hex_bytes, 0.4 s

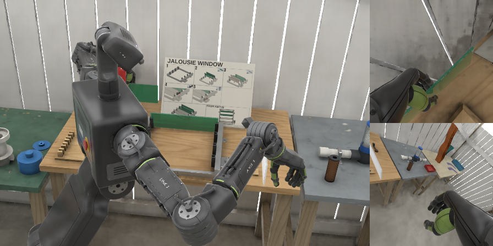R 310 832 1055, 1 100 1, 92 -1 40, 25, tips 15 27 125, 21 67 125, 4 67 126, -12 67 122, -27 70 109. L -245 1076 2055, -5 96 -27, -27 -27 -92, 16, tips 15 -32 124, 21 -62 126, 4 -63 125, -12 -64 122, -28 -66 109. Base. Camera 1134, 2 52 85, 100 -3 0

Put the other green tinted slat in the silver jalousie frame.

800800800800800800BC2800800800800800800800800800800800800800800800800800800800800800F187FD7E181480083880D8008548008008768017FE877801800800800
